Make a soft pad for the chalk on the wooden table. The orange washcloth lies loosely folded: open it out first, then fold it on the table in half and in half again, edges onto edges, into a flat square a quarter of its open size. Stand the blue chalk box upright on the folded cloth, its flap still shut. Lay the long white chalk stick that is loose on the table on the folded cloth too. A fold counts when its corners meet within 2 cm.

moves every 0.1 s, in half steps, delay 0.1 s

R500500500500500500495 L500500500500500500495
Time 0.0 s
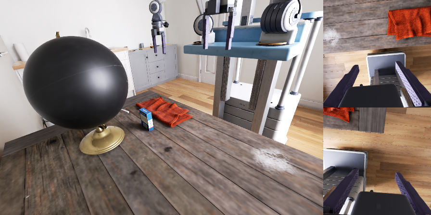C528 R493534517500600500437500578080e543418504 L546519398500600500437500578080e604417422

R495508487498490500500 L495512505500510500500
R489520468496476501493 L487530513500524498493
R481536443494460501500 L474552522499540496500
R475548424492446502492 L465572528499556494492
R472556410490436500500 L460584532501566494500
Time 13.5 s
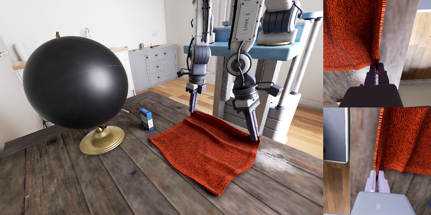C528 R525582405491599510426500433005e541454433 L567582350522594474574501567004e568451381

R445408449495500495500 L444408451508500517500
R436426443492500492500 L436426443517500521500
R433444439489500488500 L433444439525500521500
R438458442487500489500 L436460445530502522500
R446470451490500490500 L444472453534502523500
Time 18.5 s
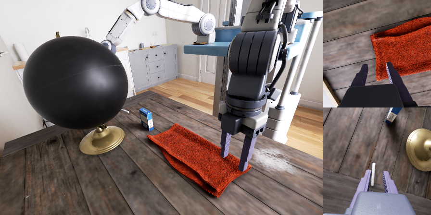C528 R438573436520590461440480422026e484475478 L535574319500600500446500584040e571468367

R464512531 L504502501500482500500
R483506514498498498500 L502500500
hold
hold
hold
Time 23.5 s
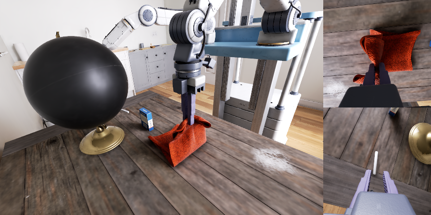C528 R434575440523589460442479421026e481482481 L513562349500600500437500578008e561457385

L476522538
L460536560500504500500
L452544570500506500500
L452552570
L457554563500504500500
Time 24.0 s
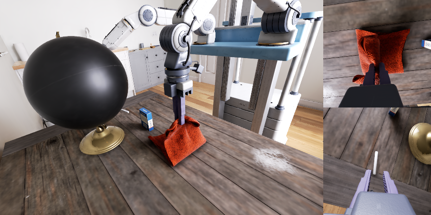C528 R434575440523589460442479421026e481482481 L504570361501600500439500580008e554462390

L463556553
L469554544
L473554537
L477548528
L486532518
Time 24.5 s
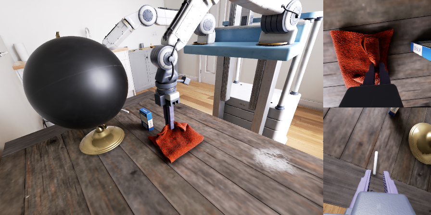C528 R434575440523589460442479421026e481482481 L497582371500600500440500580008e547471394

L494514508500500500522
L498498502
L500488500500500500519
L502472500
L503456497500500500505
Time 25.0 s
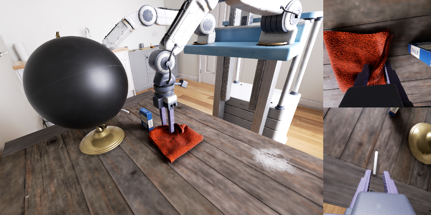C528 R434575440523589460442479421026e481482481 L497582372500600500440500580033e547471395

L503436497
L503424495
L503426495
L503440495
L503464497500500500500
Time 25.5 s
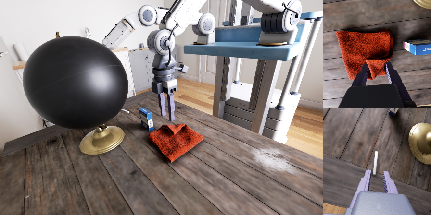C528 R434575440523589460442479421026e481482481 L497568371500600500440500580038e551461396

L502482500500500500503
hold
hold
hold
hold
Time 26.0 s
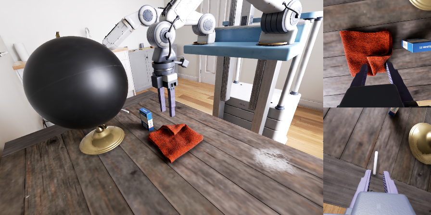C528 R434575440523589460442479421026e481482481 L498565371500600500440500580041e552460397

hold
L502506498504488499500
L505512495507474496500
L510520492511458493500
L512524489514450491503
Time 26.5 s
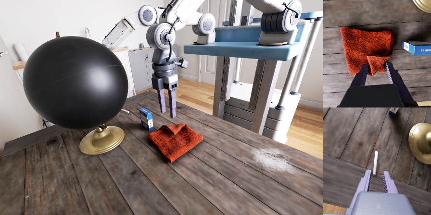C528 R434575440523589460442479421026e481482481 L498567370502600504430498571041e551462395

L512528489516442490500
L514530489518440490500
L514528491518438490500
L512526491518442490500
L508522492516448490500
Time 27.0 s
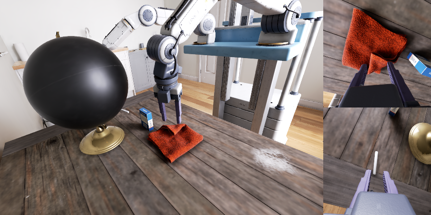C528 R434575440523589460442479421026e481482481 L501573368505598519405498533044e551471387

L506520492513460493503
L505512495507476496500
hold
L500500500500496500500
hold
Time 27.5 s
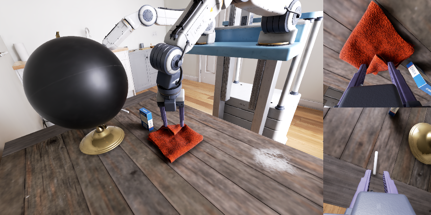C528 R434575440523589460442479421026e481482481 L502576366504597526401500514047e552475384

hold
hold
hold
L498516498500500500504
L497532495500500500505
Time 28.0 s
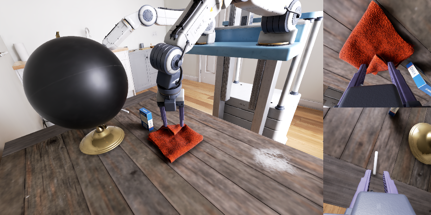C528 R434575440523589460442479421026e481482481 L502576366503597526401500514051e551476384

L495546497
L496548499
L499546504
L499538504
L501524504
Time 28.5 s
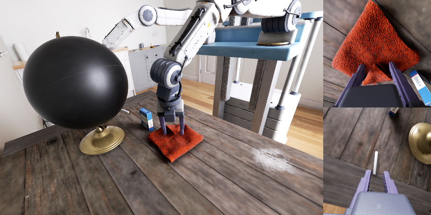C528 R434575440523589460442479421026e481482481 L501586366503597526401500514052e550484383

hold
hold
hold
L500500500500500500490
L500500500500500500490
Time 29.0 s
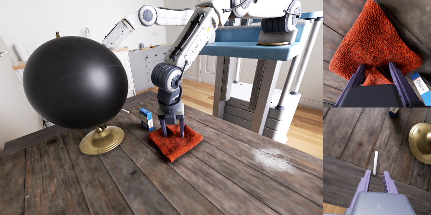C528 R434575440523589460442479421026e481482481 L501588367503597526401500514044e550484383

L500500500500500500490
hold
L500500500500500500490
L500500500500500500490
L500500500500500500490
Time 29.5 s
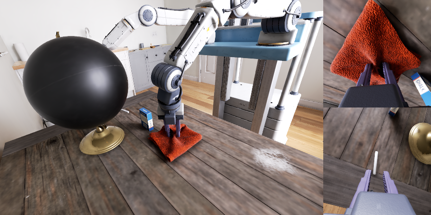C528 R434575440523589460442479421026e481482481 L501588367503597526401500514024e550484383

L500500500500500500490
L500500500500500500490
hold
L500500500500500500493
L500500500500500500493
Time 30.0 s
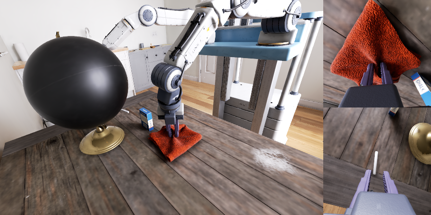C528 R434575440523589460442479421026e481482481 L501588367503597526401500514006e550484383

hold
hold
hold
hold
hold
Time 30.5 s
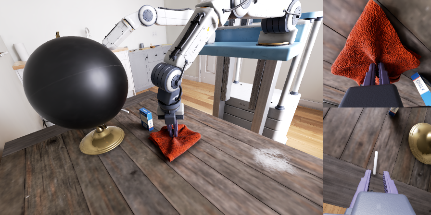C528 R434575440523589460442479421026e481482481 L501588367503597526401500514006e550484383

hold
hold
hold
hold
hold
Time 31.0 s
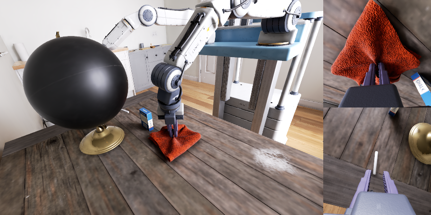C528 R434575440523589460442479421026e481482481 L501588367503597526401500514006e550484383

hold
hold
hold
hold
hold
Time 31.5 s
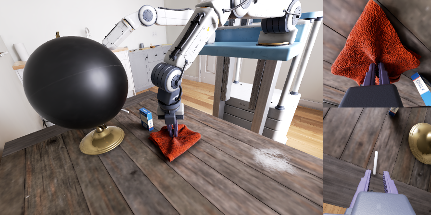C528 R434575440523589460442479421026e481482481 L501588367503597526401500514006e550484383

hold
hold
hold
hold
hold
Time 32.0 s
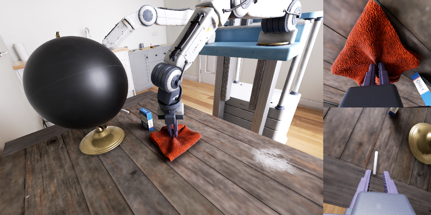C528 R434575440523589460442479421026e481482481 L501588367503597526401500514006e550484383

hold
hold
hold
hold
hold
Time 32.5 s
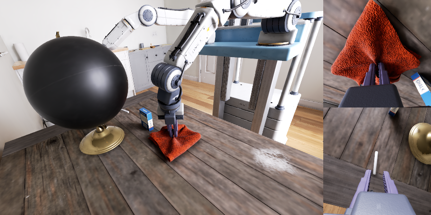C528 R434575440523589460442479421026e481482481 L501588367503597526401500514006e550484383

hold
hold
hold
hold
hold
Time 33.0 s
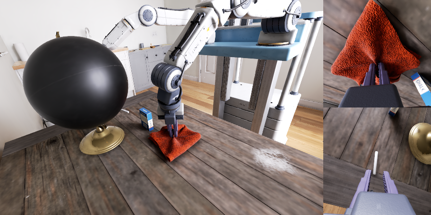C528 R434575440523589460442479421026e481482481 L501588367503597526401500514006e550484383

hold
hold
hold
hold
hold
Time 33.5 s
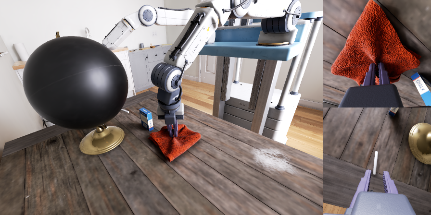C528 R434575440523589460442479421026e481482481 L501588367503597526401500514006e550484383

hold
hold
hold
hold
hold
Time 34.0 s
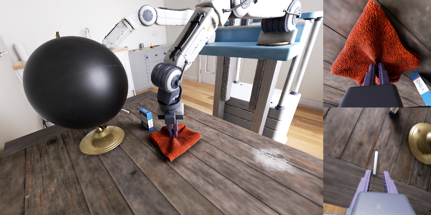C528 R434575440523589460442479421026e481482481 L501588367503597526401500514006e550484383

hold
hold
hold
hold
hold
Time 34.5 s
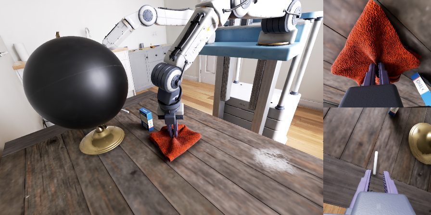C528 R434575440523589460442479421026e481482481 L501588367503597526401500514006e550484383

hold
hold
hold
hold
hold
